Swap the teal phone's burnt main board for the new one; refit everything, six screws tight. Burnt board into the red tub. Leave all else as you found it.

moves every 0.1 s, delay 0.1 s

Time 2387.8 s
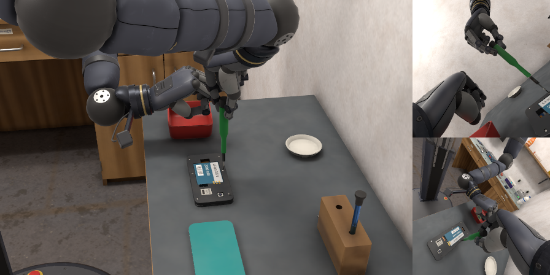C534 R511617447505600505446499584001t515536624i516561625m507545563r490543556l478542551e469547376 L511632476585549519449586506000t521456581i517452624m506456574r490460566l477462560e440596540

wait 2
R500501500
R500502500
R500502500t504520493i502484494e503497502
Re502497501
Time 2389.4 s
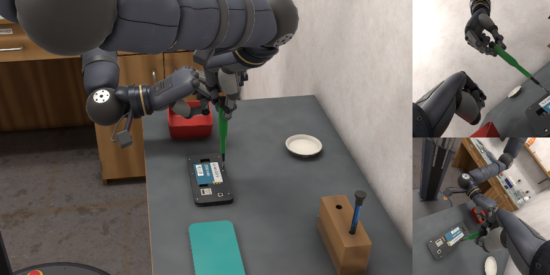C534 R511617447506600505447499585001t517538624i515562625m507545563r490543556l478542551e469546375 L511632476585549519449586506000t521456581i517452624m506456574r490460566l477462560e440596539

R500503498500521501500t501518493
R499503498500529500500
R498503498499533500500e485494478
R499503499499534500500
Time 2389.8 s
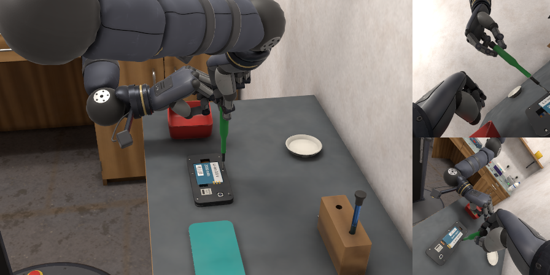C534 R511617447506600503473499596001t516538624i515562625m507545563r490543556l478542551e465546370 L511632476585549519449586506000t521456581i517452624m506456574r490460566l477462560e440596539

R499503499500534500500
R499503499500533500500
R498503500500533500500e487507490
R498503501500533500500e481524493
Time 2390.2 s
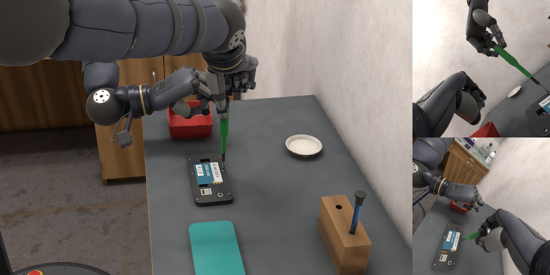C534 R511617446507600499522499598001t516538624i515562625m507545563r490543556l478542551e460542363 L511632476585549519449586506000t521456581i517452624m506456574r490460566l477462560e440595539

R499503499500529500500
R500503499500523500500t500517493i503481493
R500503499500514500500
R500503499500506500500
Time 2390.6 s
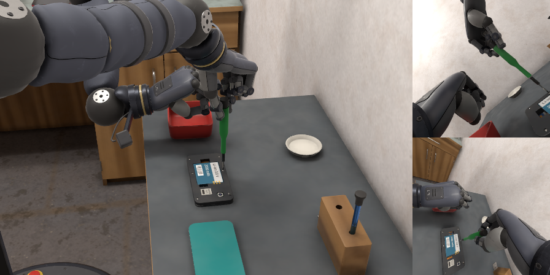C534 R510617447506600497559499581001t516538624i515562625m507545563r490543556l478542551e454550361 L510632476585549519449586506000t521456581i517452624m506456574r490460566l477462560e440596540

hold
R500503499
hold
R499503499499505500500
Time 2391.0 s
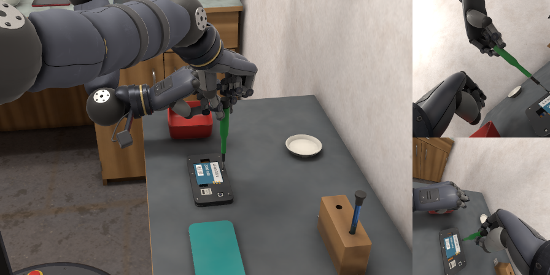C534 R510617447506600497563498578001t515537624i515562625m507545563r490543556l478542551e454551361 L511632476585549519449586506000t521456581i517452624m506456574r490460566l477462560e440596540

R499503499499512500500
R499503500499521501500
R499503500500529500500
R499503500500533500500
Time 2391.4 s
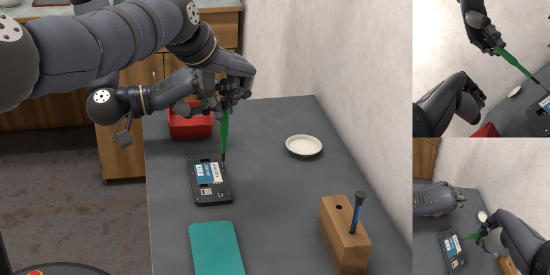C534 R510618447505600496579499562001t515537624i515562625m507545563r490543556l478542551e451558364 L511632476585549519449586506000t521456581i517452624m506456574r490460566l477462560e440596540

R499503500500534500500
R500503500499535500500e502522523
R500503500499535500500
R500503501499535501500
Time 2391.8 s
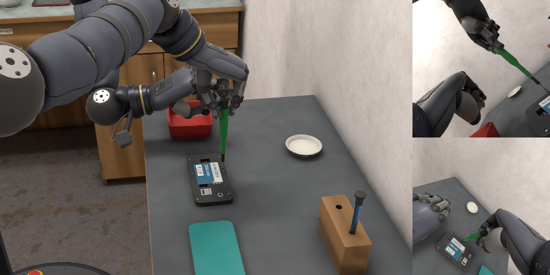C534 R510618447503600494599499517001t514537624i515562625m507545563r490543556l478542551e451567372 L511632476585549519449586506000t521456581i517452624m506456574r490460566l477462560e440595539

R500502501499534501500t503518493
R499502500499529500500
R499502500499523500500e505510521
R500502500500514500500
